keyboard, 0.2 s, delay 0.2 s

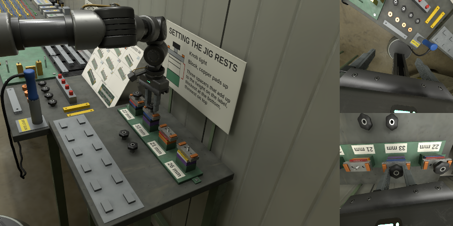R -10 572 945, 0 100 0, -68 0 73, 34. L -630 333 1094, 0 100 0, 79 0 -61, 110. Base. Camera 683, 5 53 84, 100 -10 0

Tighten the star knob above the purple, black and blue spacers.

R> e21 x11
